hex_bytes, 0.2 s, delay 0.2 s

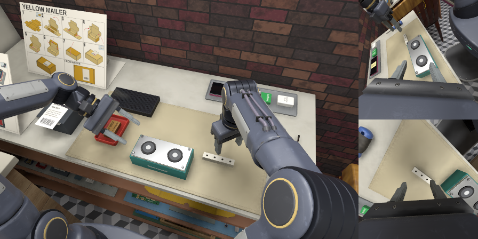R 125 640 393, 0 100 0, -91 0 -41, 62. L -177 598 426, 74 63 -22, -60 47 -65, 60. Base. Camera 1542, -3 79 61, 100 4 0

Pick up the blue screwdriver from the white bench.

8846468058068169CD6F28597B48037EC7D79C9741800800800
